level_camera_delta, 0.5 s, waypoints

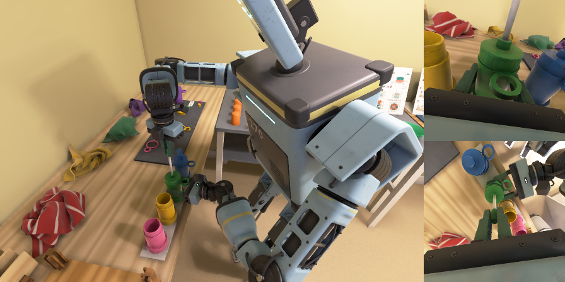R -145 471 546, 1 100 0, 87 -1 -49, 11. L -145 646 545, -94 17 31, 32 1 95, 57. Base. Camera 718, 0 61 79, 100 -1 0

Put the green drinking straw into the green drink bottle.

R501572500500500500496 L500500500500500500490 B500500500
